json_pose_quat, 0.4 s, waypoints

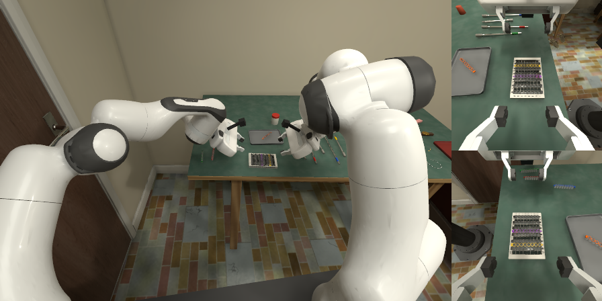R 623 -356 902, 16 77 -62, 98 -19 0, 80. L 659 -181 901, -15 -80 -57, -98 19 -1, 50. Camera -82 -11 1523, 75 -10 -66, -14 -99 0
{"right": {"position": [0.623, -0.356, 0.902], "rotation": [0.277, -0.694, -0.571, -0.340], "gripper": 0.080}, "left": {"position": [0.659, -0.181, 0.901], "rotation": [0.354, 0.564, -0.685, 0.296], "gripper": 0.050}}

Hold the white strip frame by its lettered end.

{"right": {"position": [0.622, -0.361, 0.907], "rotation": [0.278, -0.694, -0.571, -0.339]}, "left": {"position": [0.659, -0.176, 0.905], "rotation": [0.358, 0.562, -0.686, 0.291]}}
